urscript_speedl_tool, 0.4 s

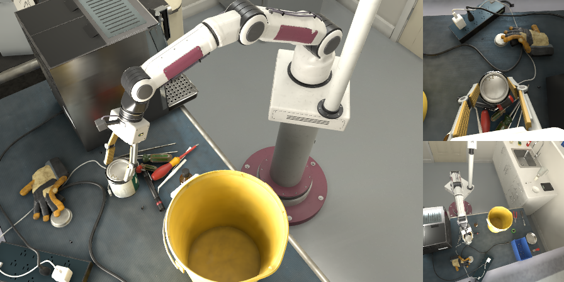R -272 1000 614, -30 89 -35, -75 0 66, 74. Camera 1112, 0 82 58, 100 0 0

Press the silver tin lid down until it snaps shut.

speedl(in_tool([-0.001, 0.001, 0.000, 0.00, 0.01, 0.00]), a=5)
rq_move(105)
